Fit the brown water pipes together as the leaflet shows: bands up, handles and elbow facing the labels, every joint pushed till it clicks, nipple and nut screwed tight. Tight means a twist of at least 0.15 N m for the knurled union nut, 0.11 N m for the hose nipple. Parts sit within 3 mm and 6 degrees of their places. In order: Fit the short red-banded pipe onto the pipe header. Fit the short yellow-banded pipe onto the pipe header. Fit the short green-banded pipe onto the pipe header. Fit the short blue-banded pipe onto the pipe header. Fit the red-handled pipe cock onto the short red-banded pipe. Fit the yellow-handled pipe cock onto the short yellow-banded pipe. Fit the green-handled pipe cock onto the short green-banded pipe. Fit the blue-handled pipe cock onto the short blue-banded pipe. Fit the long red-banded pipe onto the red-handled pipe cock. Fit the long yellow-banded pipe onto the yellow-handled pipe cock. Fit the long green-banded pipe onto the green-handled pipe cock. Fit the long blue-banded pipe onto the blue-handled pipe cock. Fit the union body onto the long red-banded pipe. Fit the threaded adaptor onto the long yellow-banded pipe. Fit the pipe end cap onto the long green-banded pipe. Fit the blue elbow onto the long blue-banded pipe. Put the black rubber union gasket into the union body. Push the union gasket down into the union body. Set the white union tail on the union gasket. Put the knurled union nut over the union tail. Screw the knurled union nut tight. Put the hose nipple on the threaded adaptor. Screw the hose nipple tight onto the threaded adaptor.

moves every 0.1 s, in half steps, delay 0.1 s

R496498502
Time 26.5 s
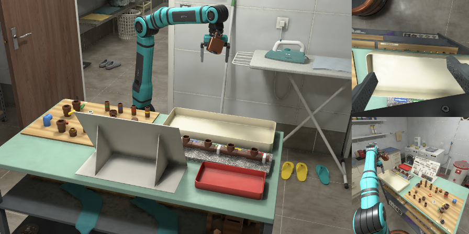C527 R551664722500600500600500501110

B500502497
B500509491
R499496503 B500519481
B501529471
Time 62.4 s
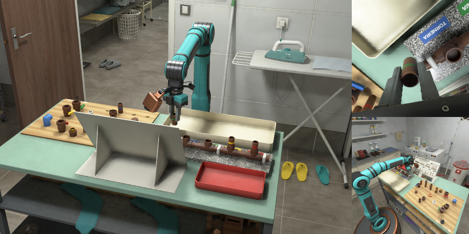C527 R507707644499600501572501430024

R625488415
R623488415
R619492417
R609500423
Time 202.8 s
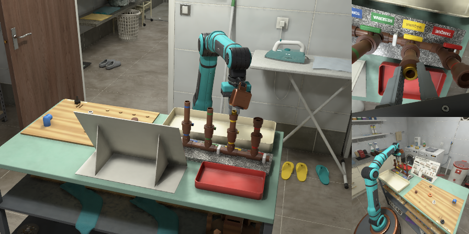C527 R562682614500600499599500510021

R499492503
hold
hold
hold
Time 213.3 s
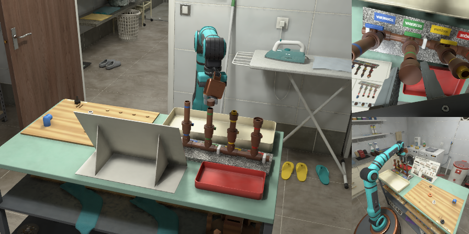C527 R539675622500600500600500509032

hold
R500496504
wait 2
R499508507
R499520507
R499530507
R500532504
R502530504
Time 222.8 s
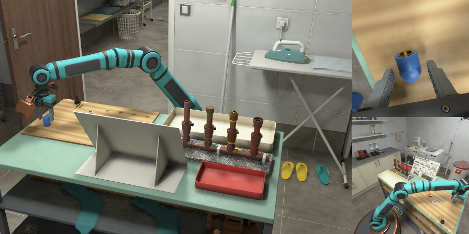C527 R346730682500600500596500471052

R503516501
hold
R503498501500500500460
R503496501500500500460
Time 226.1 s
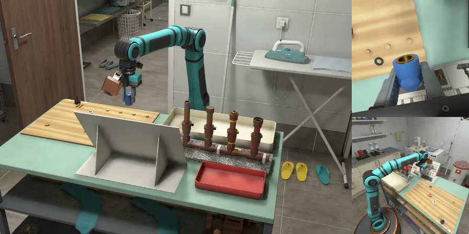C527 R456685648499600500595501469033

R635450461499502498500
R635450461
R633450460
R633450460
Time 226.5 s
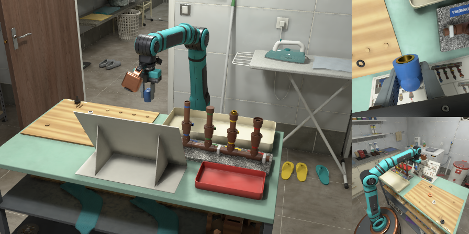C527 R478677642500600500595500468033

R633452462
R633454462
R630460464
R621468464
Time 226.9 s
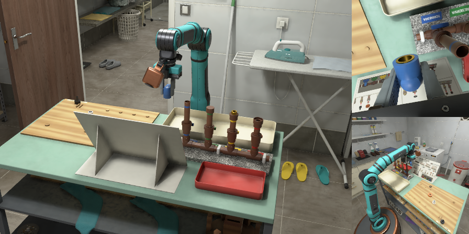C527 R499670635500600500595500468033

R596486472499502498500
R567500481
R537506492
hold
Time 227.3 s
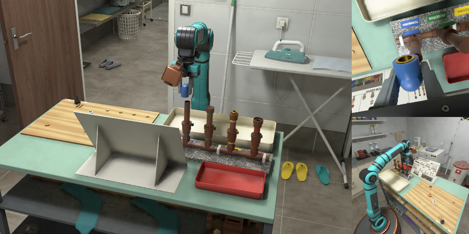C527 R514668630500600500594500467033

R505500502500500500500
hold
hold
hold
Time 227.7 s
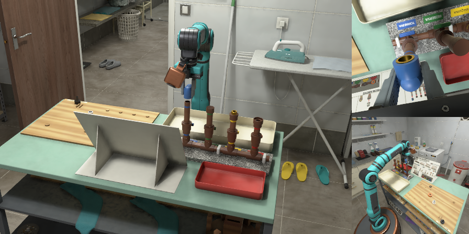C527 R515669630500600500594500467033

hold
R500496504
R499496507
hold
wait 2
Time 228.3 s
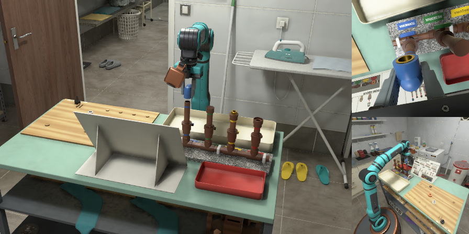C527 R515669630500600500594500467033

hold
R499512503
R499526503
R499536503
R499536503
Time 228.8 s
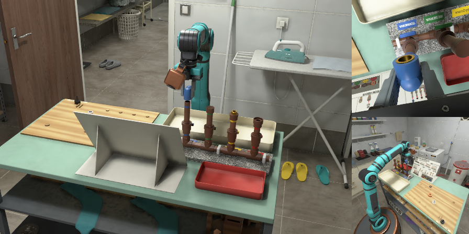C527 R515672630500600500594500467033

R499532503
R499532503
R499530503
R499528503
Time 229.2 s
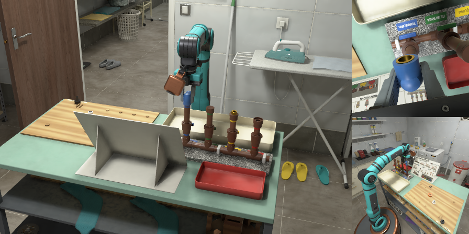C527 R515677630500600500594500467033

R499522503
hold
R498508501
R498498501
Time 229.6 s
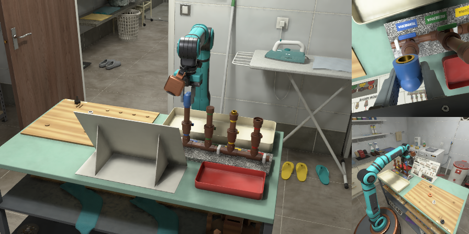C527 R515677630500600499594500467033

R499494503
hold
R500494504
hold
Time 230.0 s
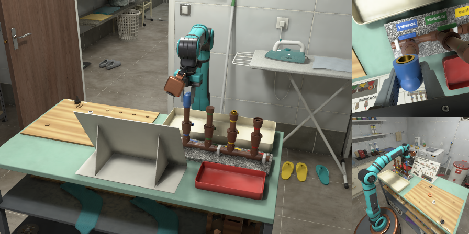C527 R515677630500600500594500467033

hold
R499494503500500500516
hold
hold
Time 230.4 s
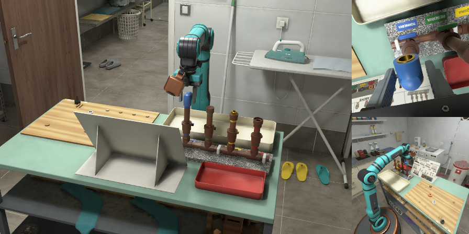C527 R515677630500600500594500467049

hold
R502488504
R502470504
R499442503
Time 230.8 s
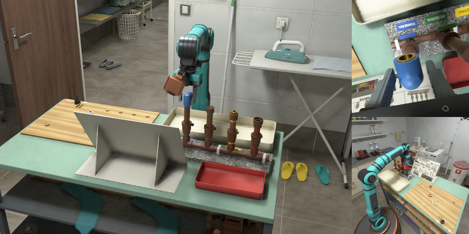C527 R515676630500600500594500467049

R495410503500502500500
R483402507500512500500
R465418511500528500500
R442452514500542500500
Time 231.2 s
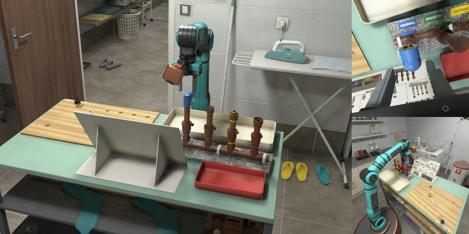C527 R513662631500600500593500462049

R417488519500548500500
R401516522500552500500
R396534525501552502500
R396548525501552502500
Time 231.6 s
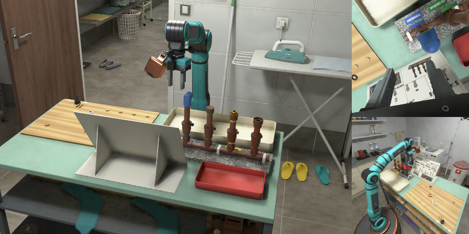C527 R499663633501600500579499438049

R398558524501552502500
R395566523500552500500
R391572525500552500500
R390580526499552503500
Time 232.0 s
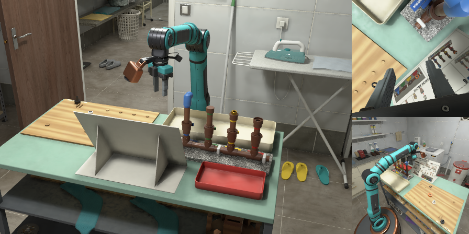C527 R482673636501600500558499418049

R387586525499550503500
R387592525499550503500
R387594525501550502500
R387596525501550502500
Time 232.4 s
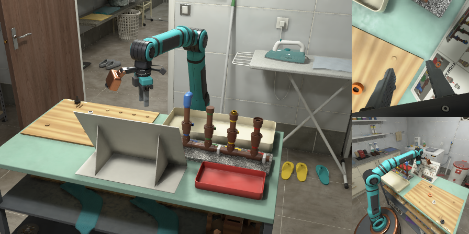C527 R464688640500600500532500405049

R388594527501550502500
R391590525500552500500
R394586526500552500500
R399580523500552500500
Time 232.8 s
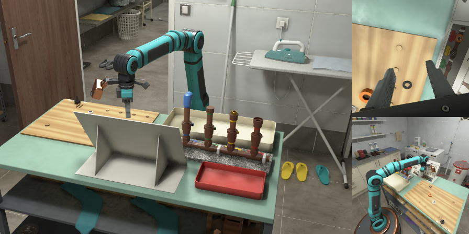C527 R447703643501600500504500400049

R401574522501552502500
R401572522499550503500
R397578522501548502500
R399580523501546502500
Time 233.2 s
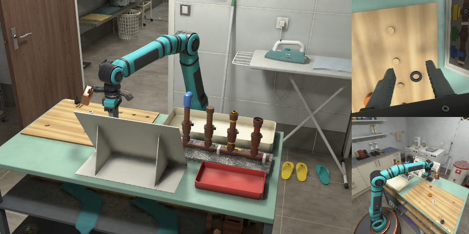C527 R431715647501600500476500403049

R409580520501546502500
R431570516501540502500
R456554512498530501500
R479534507498518501500
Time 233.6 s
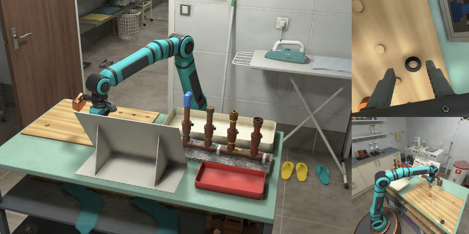C527 R418727649500600500455500411049

R491518505
R499504503501504502500
hold
hold
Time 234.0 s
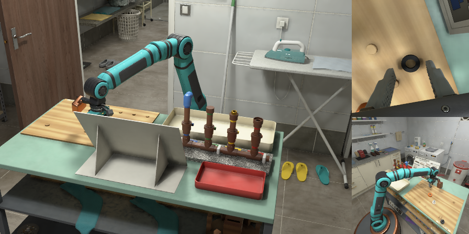C527 R417730650500600500451500413049

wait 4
R500498500
hold
hold
R503508501
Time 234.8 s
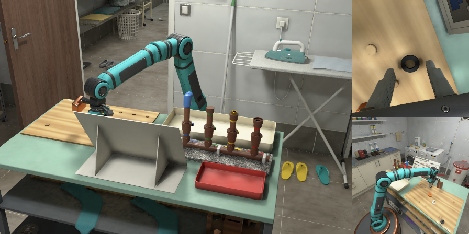C527 R417730649500600500451500413049

R503518501
R503526501
R501526502
R501518502
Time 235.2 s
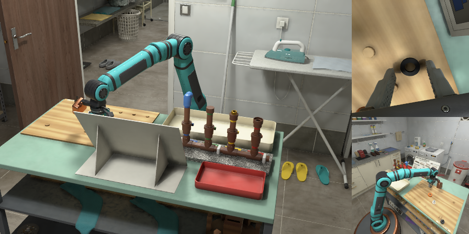C527 R417733649500600500451500413049

R501510502
hold
R501500502499500498460
R501498502499500498460
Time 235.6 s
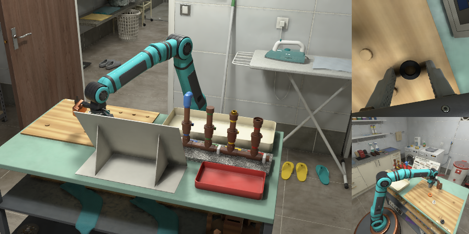C527 R417735649500600500451500413036

R501498502500500500464
hold
R503494501
R504480500500498500500
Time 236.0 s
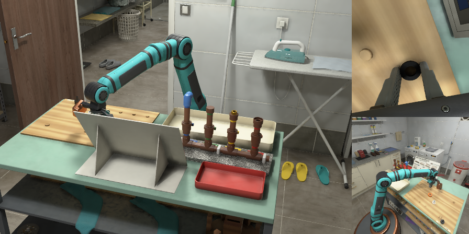C527 R417735649500600500451500413031

R512460496498494501500
R533436485498488501500
R559420474500480500500
R584412463500476500500
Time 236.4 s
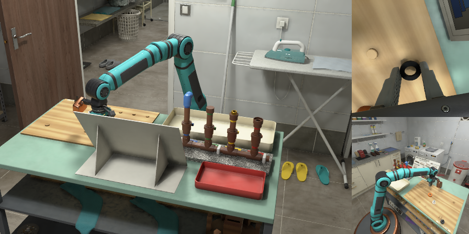C527 R421727647500600500456500410031

R602414453500474500500
R611418449499474498500
R616420446499474498500
R616422446499472498500
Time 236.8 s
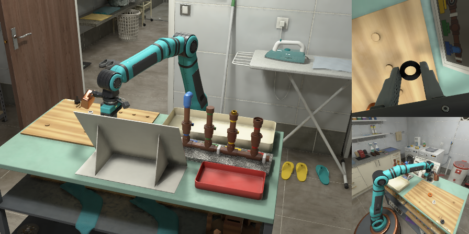C527 R437714639500600500469500405031

R619422447499470498500
R620426449499470498500
R623428449499470498500
R623430451500472500500
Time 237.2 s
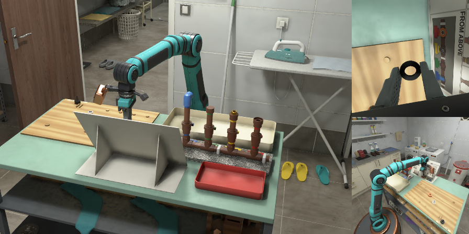C527 R456703631500600500485500401031

R626432452500472500500
R627436454499472498500
R627438454499472498500
R628440456499470498500
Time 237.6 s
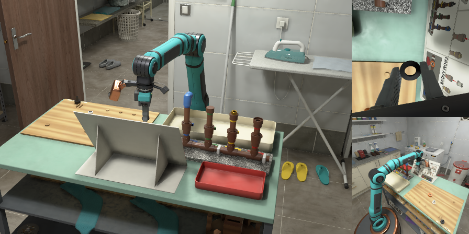C527 R476692623500600500501500400031

R631442456499472498500
R634446459499472498500
R635448461499472498500
R638452462499472498500
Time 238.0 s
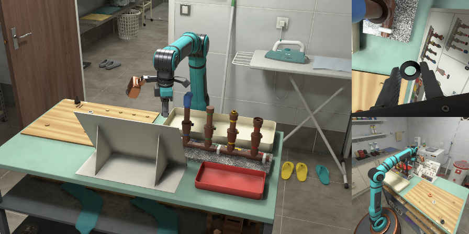C527 R497684616500600500516500401031

R639454463499474498500
R641458467500474500500
R641462471500472500500
R643466475500470500500
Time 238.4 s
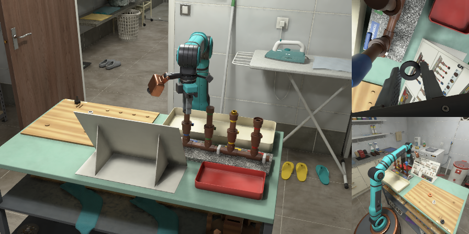C527 R520677610499600500531500405031

R645472479499470498500
R646476482499470498500
R646482487501470497500
R649486492499470498500
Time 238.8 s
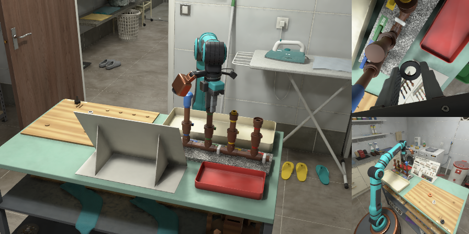C527 R543674606499600500547500412031

R649492496499470498500
R649498501499472498500
R648502502499474498500
R641510503502474499500
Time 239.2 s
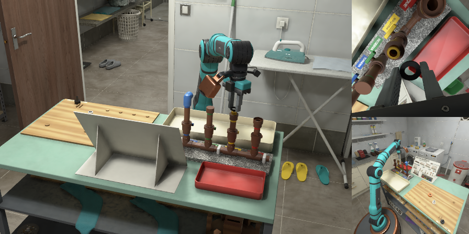C527 R566673605500600499560500420031

R631516504502476499500
R601524504502478499500
R565526504499482498500
R533520503
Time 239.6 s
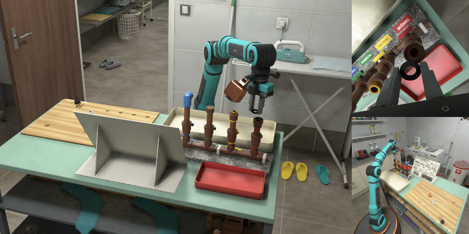C527 R584677605499600500570501428031

hold
hold
hold
hold
hold
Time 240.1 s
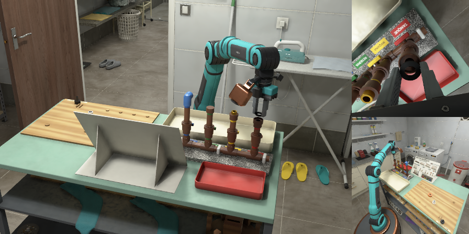C527 R586678605500600500571500430031

hold
hold
R498496505
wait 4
R502510504493500495500
R502522504488500490500
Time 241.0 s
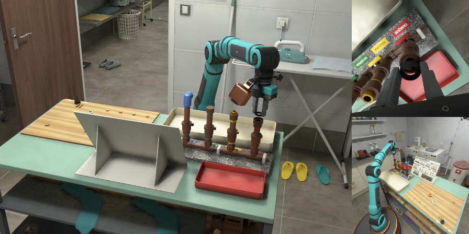C527 R586679605500600499571499430031

R502526504488500490500
R500522504
R501516502
hold
